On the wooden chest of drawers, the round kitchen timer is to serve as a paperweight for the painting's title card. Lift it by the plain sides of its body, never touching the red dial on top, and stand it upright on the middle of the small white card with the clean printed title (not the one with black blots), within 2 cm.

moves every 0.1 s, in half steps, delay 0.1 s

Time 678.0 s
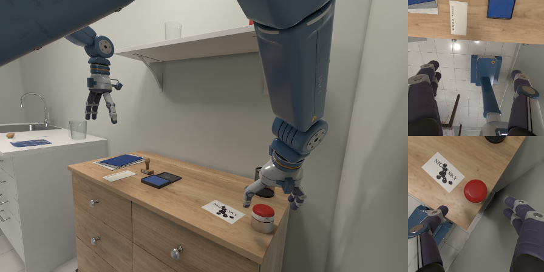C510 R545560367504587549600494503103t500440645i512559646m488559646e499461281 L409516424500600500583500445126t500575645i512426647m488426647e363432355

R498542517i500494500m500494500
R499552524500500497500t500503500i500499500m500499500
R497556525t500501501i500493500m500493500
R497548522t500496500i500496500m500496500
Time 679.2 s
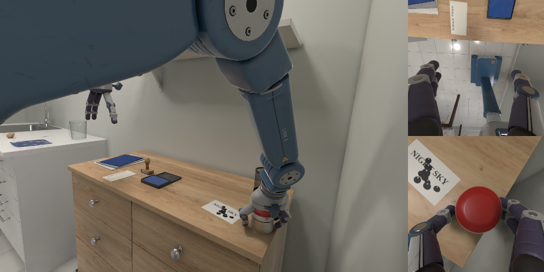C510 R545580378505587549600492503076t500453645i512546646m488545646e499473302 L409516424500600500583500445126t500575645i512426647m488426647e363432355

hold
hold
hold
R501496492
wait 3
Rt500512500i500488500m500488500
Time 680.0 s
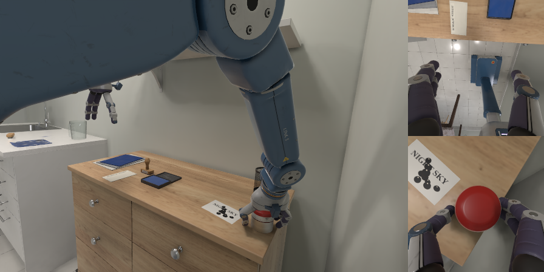C510 R545580378505587549600492503077t500453645i512546646m488546646e499473301 L409516424500600500583500445126t500575645i512426647m488426647e363432355

hold
Rt500512500i500488500m500488500
Rt500504500i500497500m500497500
Rt500513498i500490499m500491499
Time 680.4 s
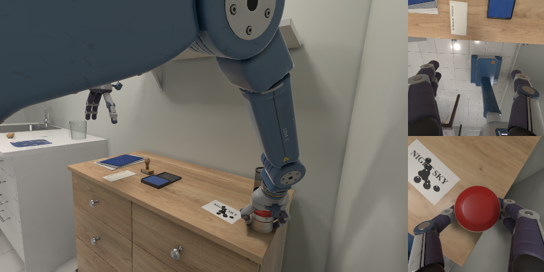C510 R545580378505587549600492503058t500462646i512537647m488536647e499473301 L409516424500600500583500445126t500575645i512426647m488426647e363432355

Rt500525493i500481496m500482496
Rt500532489i500475494m500476494
Rt500528491i500477495m500478495
R501490494t500529491i500475494m500476494
R499476493t500526492i500477495m500478495
R495454497t500525493i500478495m500479495
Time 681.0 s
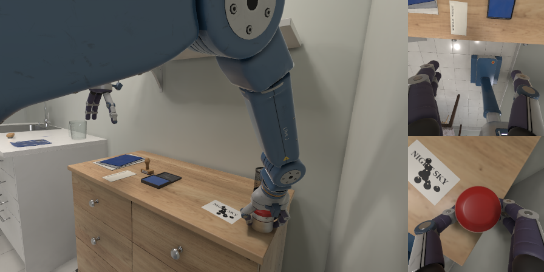C510 R545580378505587549600492503054t500465645i512536647m488535646e499472301 L409516424500600500583500445126t500575645i512426647m488426647e363432355

R487432500500502500500t500524494i500479496m500480496
R475430504t500523494i500480496m500481496
R465448510t500522494
R467468510
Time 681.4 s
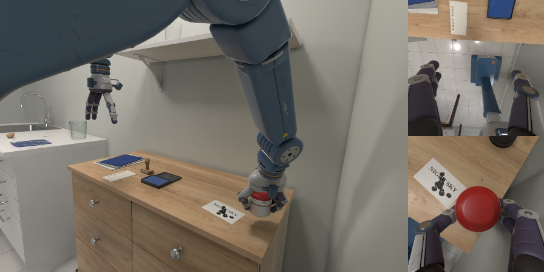C510 R543569379506587549600492502054t500465645i512536647m488535646e496465298 L409516424500600500583500445126t500575645i512426647m488426647e363432355

R482486504m500482496
hold
hold
hold
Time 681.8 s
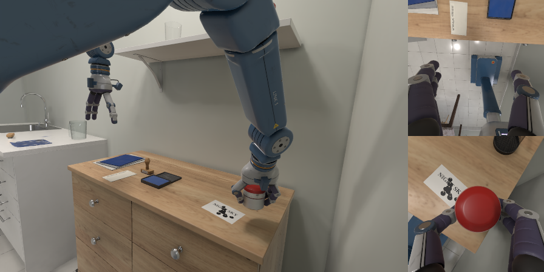C510 R538565381506587549600492502054t500465645i512536647m488535646e493462299 L409517424500600500583500445126t500575645i512426647m488426647e363432355

R475492504500490500500
R451488518500480500500
R431484532500472500500
R419484539500466500500
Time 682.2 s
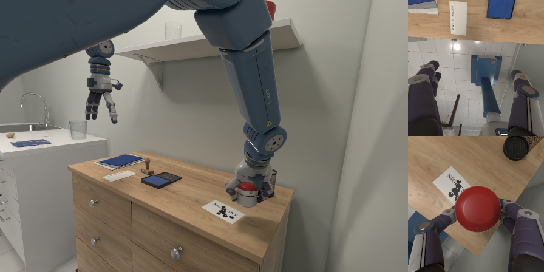C510 R532564384501587549599493512054t500465645i512536647m488535646e492461301 L409516424500600500583500445126t500575645i512426647m488426647e363432355

R407486543500460500500
R402488544500458500500
R399488546501456502500
R400490548501458502500
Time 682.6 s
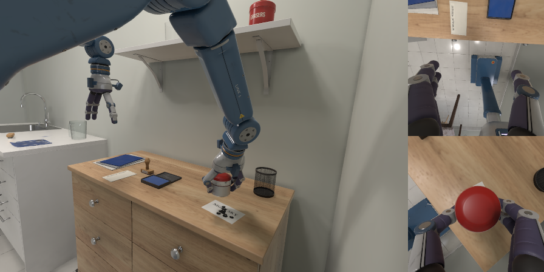C510 R513562394488588547592492539054t500465645i512536647m488535646e483458311 L409516424500600500583500445126t500575645i512426647m488426647e363432355

R400492548501458502500
R398492548501456502500
R398492548501456502500
R396494549503456500500
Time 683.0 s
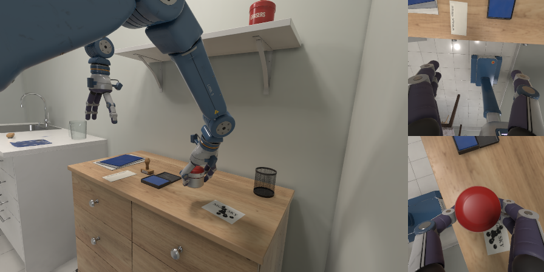C510 R492561405474588540576493565054t500465645i512536647m488535646e471458322 L409516424500600500583500445126t500575645i512426647m488426647e363432355

R398498548502458503500
R401506545502458503500
R411526539501458502500
R431544529501462502500
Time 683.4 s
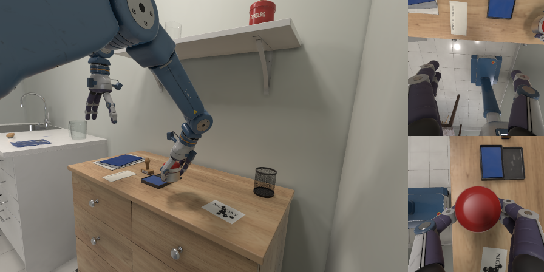C510 R472563415463588531553493585054t500465645i512536647m488535646e459463333 L409516424500600500583500445126t500575645i512426647m488426647e363432355

R457558516501468502500
R482560504501478502500
R493554495501488502500
R497540492
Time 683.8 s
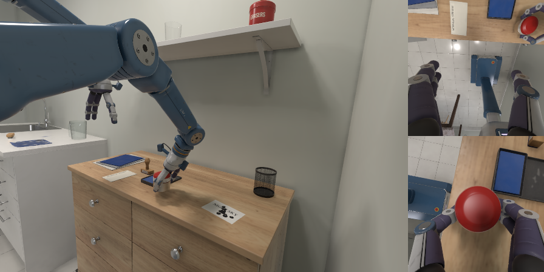C510 R465575419457587522534493594054t500465645i512536647m488535646e458476340 L409517424500600500583500445126t500575645i512426647m488426647e363432355

R495524494
R493510495
R493502495
R495498494
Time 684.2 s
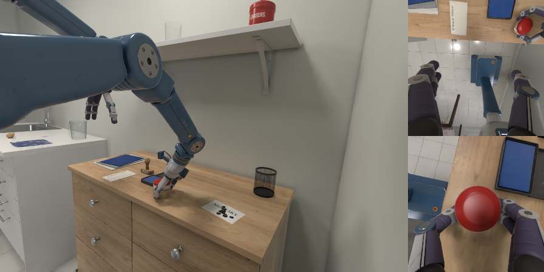C510 R465580419457587522534493594054t500465645i512536647m488535646e459481342 L409516424500600500583500445126t500575645i512426647m488426647e363432355

hold
hold
R493498495t500517497i500485498m500486498 L500498497500498500500t500495500i500506500m500506500
Rt500506499i500495499m500495499 L503500498499496498500t500488500i500512500m500512500
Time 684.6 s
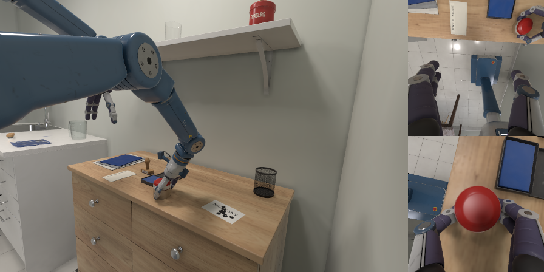C510 R465580418457587522534493594054t500464645i512536646m488535646e459481342 L409516424500600500584500445126t500575645i512426647m488426647e363432355

Rt500499500i500501500m500501500 L508502497499494498500t500488500i500512500m500512500
Rt500497500i500503500m500503500 L512502499498492497500t500494500i500500499m500500499
Rt500496500i500505500m500505500 L514504499498490497500t500493502i500505501m500505501
Rt500483500i500517500m500517500 L514506499498488497500t500501500i500503500m500503500
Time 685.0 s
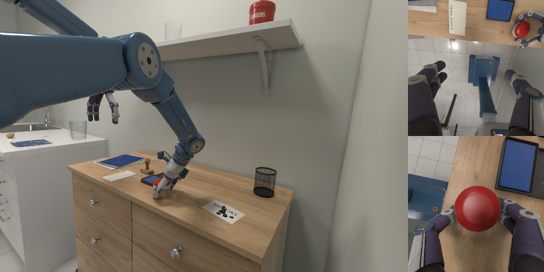C510 R465581418457587522534493594059t500462645i512538647m488537646e459481342 L411517424502600499586498449110t500563646i512436647m488436647e364433356

Rt500483500 L519508498496486495500t500500499
Rt500488500i500511500m500512500 L522508498493482495500t500500498
L523510497493480495500t500490501i500507501m500507501
R493494495m500501500 L526512497493478495500t500498500i500500499m500500499
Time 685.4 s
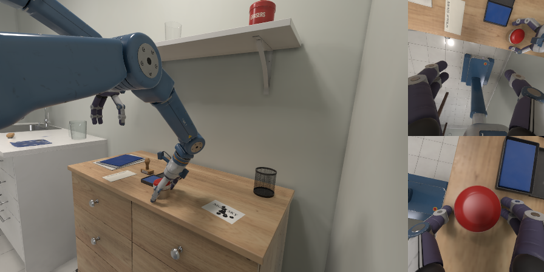C510 R465581418457587522534493594090t500446646i512553647m488552647e459481342 L416519425504600495591494460104t500562645i512441647m488441647e366435359

R493476495 L530516499493476495500t500492502i500507501m500507501
R495454494 L533520500491474495500t500504499i500497499m500497499
R498426491 L536524500489470493500
R500408484 L536526500488468494500
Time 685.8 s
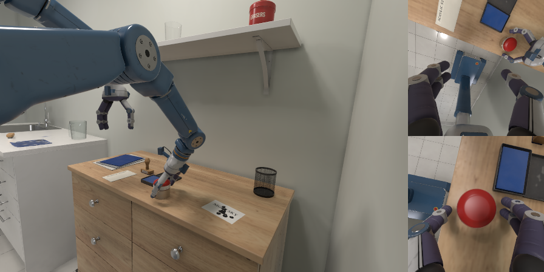C510 R465575418457587522534493594090t500446646i512553647m488553647e459478341 L423523425509599490597489477097t500558646i512444647m488444647e370438362

R515402468 L540528499486464496500
R530408448 L546534500485460494500
R547426430 L550540499482458494500i500499500m500499500
R558444419 L553546499479454493500
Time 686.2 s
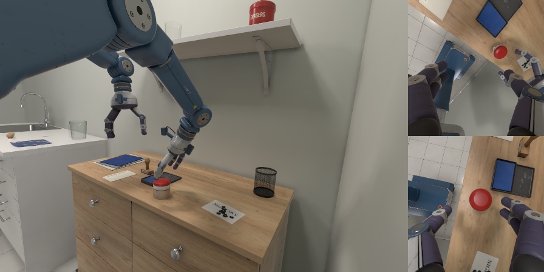C510 R471556411457587523534492594090t500446646i512553647m488553647e458464334 L432530426516597483599485506103t500561645i512441646m488441646e375444368

R565462411 L551552500476452496500
R565472408 L551556500475450497500
R558482416 L548558500473450498500
R553488425 L546560500472452500500
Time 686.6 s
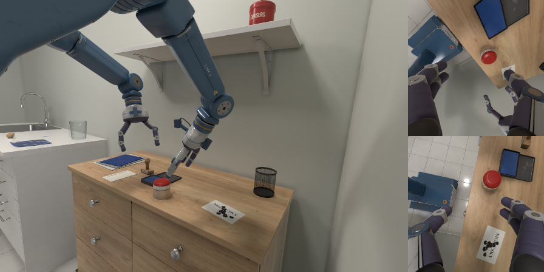C510 R484548393456587523534492594090t500446646i512553647m488553647e467453320 L444541427525593474590488542104t500561645i512440646m488440646e381453377

R543494441 L540562499472454499500
R532496454 L533560500473458501500
R516498472 L522552498476464501500
R506498488 L513542494481472502500
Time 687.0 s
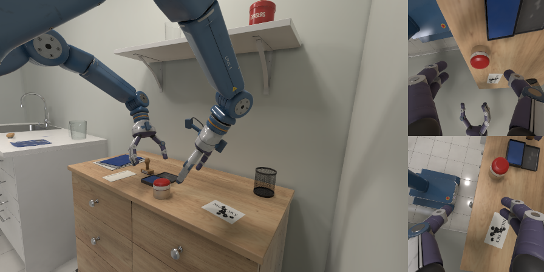C510 R492547383456587523534493594090t500446646i512553647m488553647e475451310 L453554428534587465572501570104t500561645i512440646m488440646e385466385

L505528493488482501500
L501514494494490499500
L498504494
L497498492499498498500
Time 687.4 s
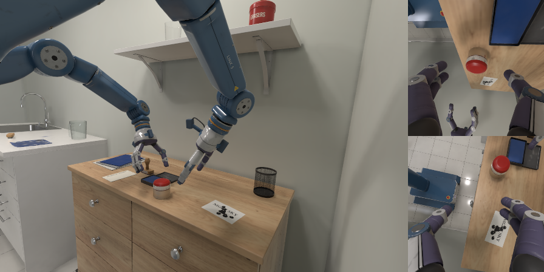C510 R492547382456587522534493594090t500446646i512553647m488553647e476450309 L454560428537585462563507578104t500561645i512440646m488440646e386472388

hold
hold
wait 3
L495496491
hold
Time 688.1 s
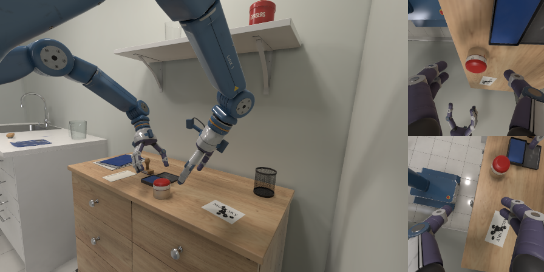C510 R492547382456587522534493594090t500446646i512553647m488553647e476451309 L455560428538584462562507578104t500561645i512440646m488440646e386472388

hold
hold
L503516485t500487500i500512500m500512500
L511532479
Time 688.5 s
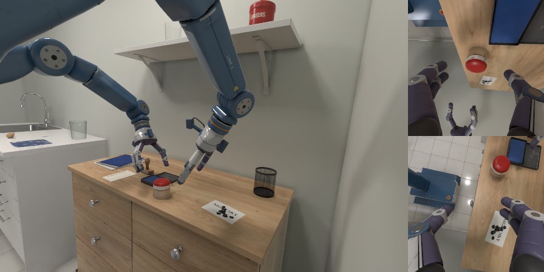C510 R492547382456587522534493594090t500446646i512553647m488553647e476451309 L455559428538584462562507578104t500561645i512440646m488440646e386472388

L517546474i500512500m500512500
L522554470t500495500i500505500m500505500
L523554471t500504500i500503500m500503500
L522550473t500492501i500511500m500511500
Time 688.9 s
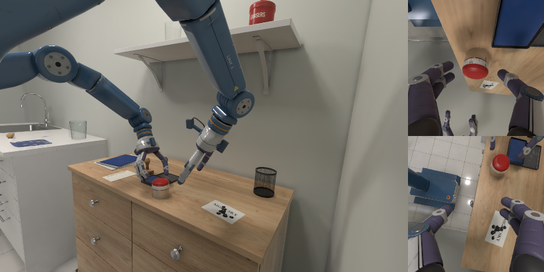C510 R492547382456587522534493594090t500446646i512553647m488553647e476451309 L458569424537585462562508578079t500549645i512453646m488453646e390477388

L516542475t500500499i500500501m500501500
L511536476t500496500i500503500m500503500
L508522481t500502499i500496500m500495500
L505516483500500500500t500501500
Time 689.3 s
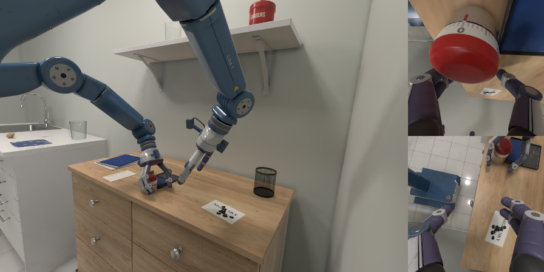C510 R492547382456587522534493594090t500446646i512553647m488553647e476451309 L463579421537585462562508578073t500547645i512456647m488457647e393484387

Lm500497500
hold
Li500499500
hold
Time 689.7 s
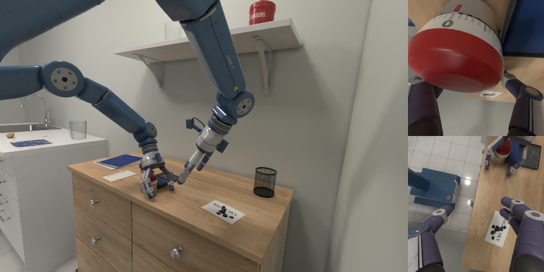C510 R492547382456587522534493594090t500446646i512553647m488553647e476451309 L464581420537585462562507578077t500548645i512454647m488454647e394486387

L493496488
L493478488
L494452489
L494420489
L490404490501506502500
